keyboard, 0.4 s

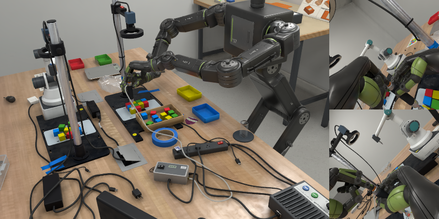R -197 703 1410, -1 0 -100, -100 -6 1, 18, tips 16 28 125, 21 62 126, 5 60 126, -12 59 122, -28 57 109. L -191 666 1400, -55 83 0, 78 52 -35, 0, tips 21 -44 80, 17 -48 125, 6 -44 74, -10 -40 66, -22 -39 60. Base. Camera 846, -2 51 86, 100 5 0

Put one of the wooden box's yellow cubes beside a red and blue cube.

R> r5 x15 L> a1 r3
